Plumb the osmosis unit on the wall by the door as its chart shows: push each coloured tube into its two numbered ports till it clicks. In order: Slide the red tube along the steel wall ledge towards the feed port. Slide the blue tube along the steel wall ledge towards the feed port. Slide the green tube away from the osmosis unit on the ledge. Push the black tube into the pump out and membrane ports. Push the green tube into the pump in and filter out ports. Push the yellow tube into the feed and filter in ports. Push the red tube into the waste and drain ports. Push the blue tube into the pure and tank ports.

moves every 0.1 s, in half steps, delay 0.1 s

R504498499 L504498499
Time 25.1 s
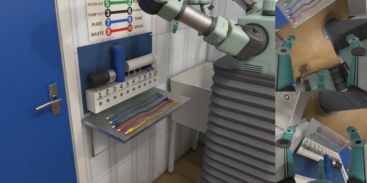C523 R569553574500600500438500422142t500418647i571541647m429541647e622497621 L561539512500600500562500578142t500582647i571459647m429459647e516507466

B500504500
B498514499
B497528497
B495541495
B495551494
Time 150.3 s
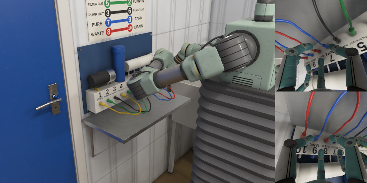C523 R534622598438576522438470428048t500468647i528516647m472516647e636575610 L515622576469578554418508443049t500532647i528483646m472484646e503589482

R511392459501514496500 L488392431504476495500
R506410460502516494500 L477410421504472493500
R500440460502518494500 L456438408504466493500
R496466461502520494500 L440466397505462491500
R493484464502522494500 L429484387505458491500
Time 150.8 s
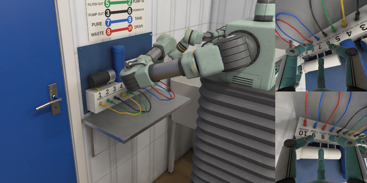C523 R535604590443577529429472435048t500468647i528516647m472516647e627565612 L510604561462578550432514428049t500532647i528484646m472484646e496580475

R491494463502524494500 L424492383507458490500
R490494465502524494500 L424496383507458490500
R490496465502522494500 L426496388507460490500e474494397
R492496472503518497500 L438498405504466493500
R497496478503514497500 L452498426504474495500
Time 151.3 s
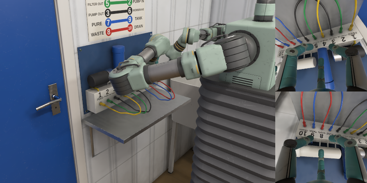C523 R534604585451579537420475445048t500468647i528516647m472516647e615561609 L496604541456578544453521414049t500532647i528484646m472484646e489577455

R500496487 L472498455501482496500
L488498477501490498500
R503498499500502500500
hold
L503496499
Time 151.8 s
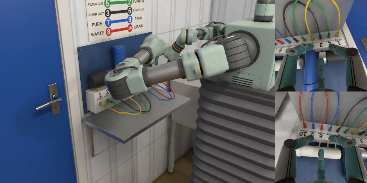C523 R533604583453579540417477449048t500468647i528516647m472516647e612560608 L491604534453579540462523410049t500532647i528484646m472484646e488577450

hold
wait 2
L502496501
R504498499 L501496503
hold
hold
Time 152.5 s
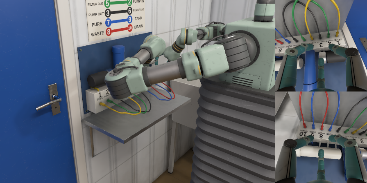C523 R533604583453579540417477449048t500468647i528516647m472516647e612560608 L491604534453579540462523410049t500532647i528484646m472484646e488576450

hold
hold
hold
hold
hold
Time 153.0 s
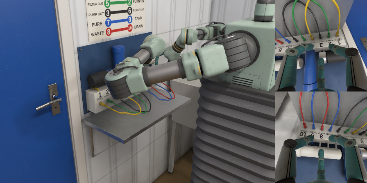C523 R533604583453579540417477449048t500468647i528516647m472516647e612560608 L491604534453579540462523410049t500532647i528484646m472484646e488576450

hold
hold
hold
hold
hold
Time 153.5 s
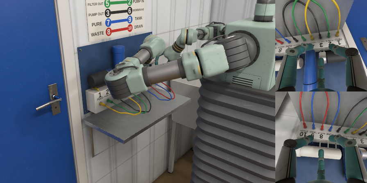C523 R533604583453579540417477449048t500468647i528516647m472516647e612560608 L491604534453579540462523410049t500532647i528484646m472484646e488576450

done
